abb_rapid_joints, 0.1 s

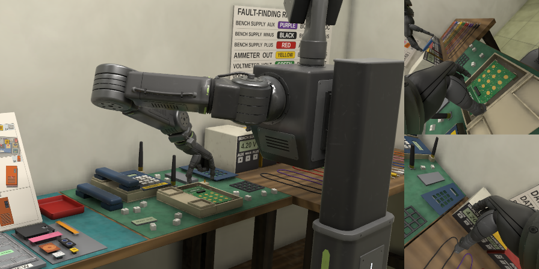R joints 97 86 -100 136 62 -60 48, 427 -280 167, 0 0 -100, 98 17 0, 81, tips 13 -10 103, 18 89 104, 3 90 105, -11 90 102, -24 88 86. L joints 97 46 -119 124 98 -33 -29, 359 62 73, 0 1 -100, 11 99 1, 48, tips 13 1 103, 12 -82 105, 5 -37 62, -8 -34 55, -17 -33 50. Torso joints 697. Base. Camera -717 1120 526, 70 -68 -21, -69 -72 5
T_ROB_R: MoveAbsJ [97.3,85.5,-99.9,135.8,61.8,-60.5,47.9], vmax, fine, tool0;
T_ROB_R: g_MoveTo 80.6;
T_ROB_R: Set_thumb [12.5,-10.3,103.3];
T_ROB_R: Set_index [17.7,89.0,104.3];
T_ROB_R: Set_middle [3.3,89.5,105.3];
T_ROB_R: Set_ring [-10.5,89.9,102.2];
T_ROB_R: Set_little [-23.7,87.9,85.8];
T_ROB_L: MoveAbsJ [96.6,46.2,-119.0,124.4,98.0,-33.4,-29.4], vmax, fine, tool0;
T_ROB_L: g_MoveTo 48.1;
T_ROB_L: Set_thumb [12.7,1.2,103.2];
T_ROB_L: Set_index [12.3,-82.5,105.1];
T_ROB_L: Set_middle [5.3,-36.6,62.1];
T_ROB_L: Set_ring [-8.3,-34.1,55.4];
T_ROB_L: Set_little [-17.5,-32.7,49.9];
Set_torso [696.9];
Set_base [0.0,0.0,0.0];

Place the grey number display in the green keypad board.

T_ROB_L: MoveAbsJ [92.1,51.8,-114.3,119.7,114.3,-47.3,-63.5], vmax, fine, tool0;
T_ROB_L: g_MoveTo 32.3;
T_ROB_L: Set_thumb [12.7,-10.3,90.9];
T_ROB_L: Set_index [12.3,-71.0,93.7];
T_ROB_L: Set_middle [5.3,-36.6,62.2];
T_ROB_L: Set_ring [-8.3,-34.2,55.6];
T_ROB_L: Set_little [-17.3,-32.6,49.9];
Set_base [0.1,-0.1,0.0];
